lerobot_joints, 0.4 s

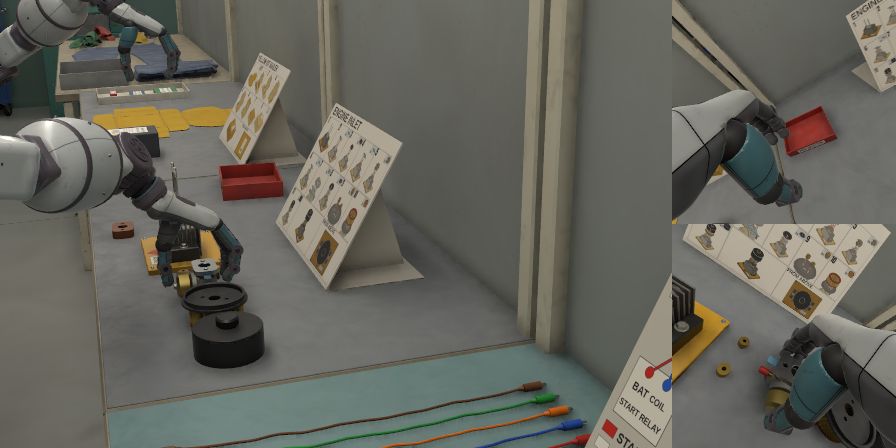R joints 132 78 -117 135 -136 61 -107, 589 -313 43, 0 0 -100, 100 -3 0, 85, tips 21 6 153, 34 110 155, 9 111 154. L joints 93 74 -33 127 74 -94 44, 608 360 314, 0 0 -100, -100 0 0, 70, tips 21 -13 153, 34 -103 155, 9 -103 154. Torso joints 384. Base. Camera 382 -1827 628, 28 91 -31, 95 -31 -3
{"right_j1.pos": 131.7, "right_j2.pos": 78.0, "right_j3.pos": -117.1, "right_j4.pos": 134.8, "right_j5.pos": -136.3, "right_j6.pos": 61.1, "right_j7.pos": -107.0, "right_grip.pos": 71, "right_thumb_x.pos": 20.8, "right_thumb_y.pos": 5.6, "right_thumb_z.pos": 153.5, "right_index_x.pos": 34.1, "right_index_y.pos": 110.4, "right_index_z.pos": 154.7, "right_middle_x.pos": 8.7, "right_middle_y.pos": 110.8, "right_middle_z.pos": 154.4, "left_j1.pos": 92.6, "left_j2.pos": 73.6, "left_j3.pos": -32.6, "left_j4.pos": 127.1, "left_j5.pos": 73.9, "left_j6.pos": -93.6, "left_j7.pos": 44.4, "left_grip.pos": 59, "left_thumb_x.pos": 21.4, "left_thumb_y.pos": -12.6, "left_thumb_z.pos": 153.4, "left_index_x.pos": 33.6, "left_index_y.pos": -102.9, "left_index_z.pos": 154.7, "left_middle_x.pos": 8.8, "left_middle_y.pos": -103.0, "left_middle_z.pos": 154.2, "t1.pos": 384.3, "forward.pos": 0.0, "left.pos": 0.0, "turn_left.pos": 0.0}

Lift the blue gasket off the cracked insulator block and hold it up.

{"right_j1.pos": 138.7, "right_j2.pos": 77.2, "right_j3.pos": -115.7, "right_j4.pos": 136.8, "right_j5.pos": -129.2, "right_j6.pos": 67.8, "right_j7.pos": -105.7, "right_grip.pos": 71, "right_thumb_x.pos": 20.9, "right_thumb_y.pos": 5.9, "right_thumb_z.pos": 153.5, "right_index_x.pos": 34.1, "right_index_y.pos": 110.5, "right_index_z.pos": 154.7, "right_middle_x.pos": 8.6, "right_middle_y.pos": 110.9, "right_middle_z.pos": 154.4, "left_j1.pos": 92.5, "left_j2.pos": 73.7, "left_j3.pos": -32.6, "left_j4.pos": 127.0, "left_j5.pos": 73.9, "left_j6.pos": -93.5, "left_j7.pos": 44.4, "left_grip.pos": 59, "left_thumb_x.pos": 21.5, "left_thumb_y.pos": -12.1, "left_thumb_z.pos": 153.4, "left_index_x.pos": 33.6, "left_index_y.pos": -103.0, "left_index_z.pos": 154.8, "left_middle_x.pos": 8.8, "left_middle_y.pos": -102.9, "left_middle_z.pos": 154.3, "t1.pos": 384.6, "forward.pos": 0.1, "left.pos": -0.1, "turn_left.pos": 0.0}
